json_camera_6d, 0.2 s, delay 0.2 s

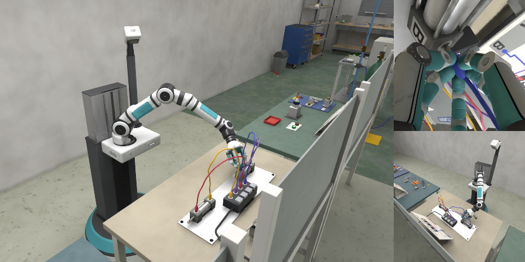R 248 196 1615, 29 86 -41, 19 -48 -86, 17, tips 0 -20 145, 11 -4 146, 10 10 145, -10 12 145, -12 -5 147. Base. Camera 1009, 3 -89 -46
{"arm": {"position": [0.248, 0.196, 1.615], "rotation": [0.938, -0.173, 0.301, 0.188, -0.476, -0.859], "gripper": 0.017, "thumb": [0.000, -0.020, 0.145], "index": [0.011, -0.004, 0.146], "middle": [0.010, 0.010, 0.145], "ring": [-0.010, 0.012, 0.145], "little": [-0.012, -0.005, 0.147]}, "base": [0.000, 0.000, 0.000]}

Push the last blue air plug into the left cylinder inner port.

{"arm": {"position": [0.248, 0.205, 1.619], "rotation": [0.937, -0.173, 0.302, 0.189, -0.476, -0.859], "gripper": 0.003, "thumb": [0.000, -0.004, 0.136], "index": [-0.013, 0.005, 0.128], "middle": [-0.007, -0.009, 0.129], "ring": [0.006, -0.007, 0.129], "little": [0.015, 0.005, 0.127]}, "base": [0.000, 0.000, 0.000]}
